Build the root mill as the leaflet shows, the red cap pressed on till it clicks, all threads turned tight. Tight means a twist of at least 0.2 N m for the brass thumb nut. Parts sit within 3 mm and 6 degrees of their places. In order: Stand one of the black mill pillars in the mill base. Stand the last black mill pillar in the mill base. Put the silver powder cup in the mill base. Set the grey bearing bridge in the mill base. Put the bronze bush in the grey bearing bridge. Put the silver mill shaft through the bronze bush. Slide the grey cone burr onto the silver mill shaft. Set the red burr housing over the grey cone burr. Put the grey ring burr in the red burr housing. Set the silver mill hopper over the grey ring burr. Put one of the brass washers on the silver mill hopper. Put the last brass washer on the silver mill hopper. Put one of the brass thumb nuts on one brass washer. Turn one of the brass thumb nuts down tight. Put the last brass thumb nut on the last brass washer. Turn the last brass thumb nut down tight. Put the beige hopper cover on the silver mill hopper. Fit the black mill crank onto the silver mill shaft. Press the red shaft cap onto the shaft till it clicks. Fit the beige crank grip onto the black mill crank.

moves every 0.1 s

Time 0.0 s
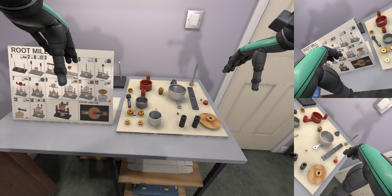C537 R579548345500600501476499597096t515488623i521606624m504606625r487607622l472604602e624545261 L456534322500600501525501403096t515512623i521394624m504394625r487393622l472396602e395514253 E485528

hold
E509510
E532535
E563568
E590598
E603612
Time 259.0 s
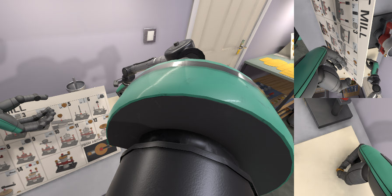C538 R474635406529594482420534549000t515539624i517551625m506545563r490543556l478541551e532541352 L425570325553517583505402517030t515476624i521431626m504431625r488430622l472428609e419548208 E427538

Rt500499500i500501500
Rt500499500i500501500
Rt500498500i500502500
Rt500498500i499503500
Rt500495500i499507500m500500501r500500501l500500501
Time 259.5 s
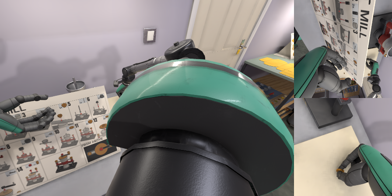C538 R474635406529594482420534549000t515536624i517552625m506545563r490543556l478541551e532541352 L425570325553517583505402517030t515476624i521431626m504431625r488430622l472428609e419548208 E427538

Rt500490500i498515500m500499505r500498504l500500503
Rt500486500i498523500m500499504r500497505l500499503
Rt500483500i498530499m500499507r500499506l501498505
Rt500485500i499532498m500500504r500500503l500499503
R500502500t500491500i499530499m500500505r500500502l500500503
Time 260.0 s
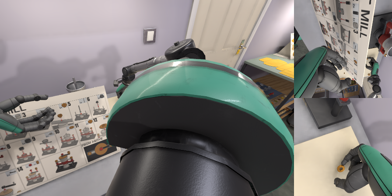C538 R473634407529594482420534550027t515517624i516573622m506543570r490541562l478540556e532541353 L425570326553517583505402517030t515476624i521431626m504431625r488430622l472428609e419548208 E427538

Ri500525500m500500504r500500502l500500502
Ri500521500
Ri499520500r500500502
Ri499520501r500500502l501500501
hold
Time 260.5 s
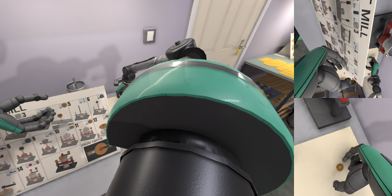C538 R473633407528594483420533550035t515513624i516581623m506543574r490540565l478540559e533540353 L425570326553517583505402517030t515476624i521431626m504431625r488430622l472428609e419549209 E427538

Rl500499501
R499507500
Ri498518500
R498506501
Rl501500500
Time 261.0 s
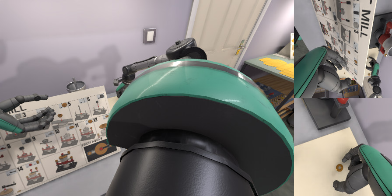C538 R473633407528595483420532550035t515513624i515582626m506543574r490540566l478539560e533540353 L425570326553517583505402517030t515476624i521431626m504431625r488430622l472428609e419549209 E427538

R499506501
Ri499517498
R499505501
Ri499516498
R499504501
Ri499512499
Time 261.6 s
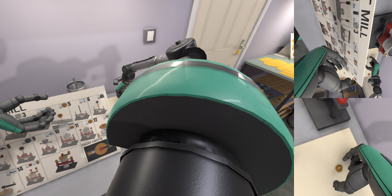C538 R473632407528594483420533550037t515513624i515586626m506543574r490540566l479539560e533540353 L425570326553517583505402517030t515476624i521431626m504431625r488430622l472428609e419548208 E427538

R499504500i499511499
R499503500i499508499
Ri500507499
R499502501i500506500
Ri500504500
R500501500500500500500i500503500
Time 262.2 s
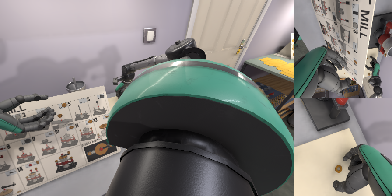C538 R473632407528594483420533550037t515513624i514587626m506543574r490540566l479539560e533540352 L425570326553517583505402517030t515476624i521431626m504431625r488430622l472428609e419548208 E427538

R501501500501500502500i500502500
R501500500503500504500i501500500
R501499499504500506500i500498500
R501498499504500507500i500495500
R501497500504500507500i500494500
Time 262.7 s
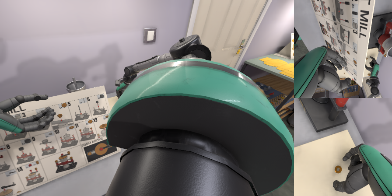C538 R473632407521597487417524551037t515513624i515585626m506543574r490540566l479539560e536537351 L425570325553517583505402517030t515476624i521431626m504431625r488430622l472428609e419548208 E427538

R501497500504500507500
R501498499504500507500
R501498500504500507500i500499500
R500498500504500507500
R501498500504500507500
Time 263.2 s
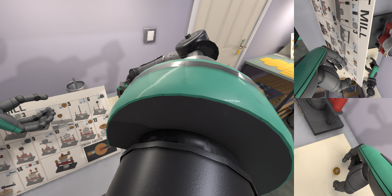C538 R473631407509599495415510552034t515513624i515581626m506543574r490540566l479539560e540534350 L425570325553517583505402517030t515476624i521431626m504431625r488430622l472428609e419548208 E427538

R501498499504500507500
R501499499504500506500
R500499500503500504500
R500499500
hold
